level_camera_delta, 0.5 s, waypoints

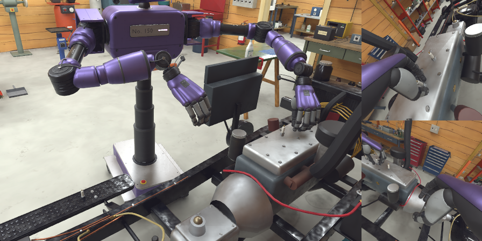R 122 657 1291, 25 95 19, 69 -3 -72, 66, tips 26 36 218, 37 128 220, 7 128 219, -22 129 212, -48 132 191. L 728 780 1447, 1 100 1, 3 -1 100, 25, tips 26 -56 218, 37 -107 219, 7 -108 219, -22 -108 212, -48 -112 191. Camera 1677, 2 47 88, 100 -5 0

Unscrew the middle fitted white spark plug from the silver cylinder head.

R500501500500500500501t500499500i500499500m500500500l500500500 L500501501499561501499t500500500m500500500l500501500
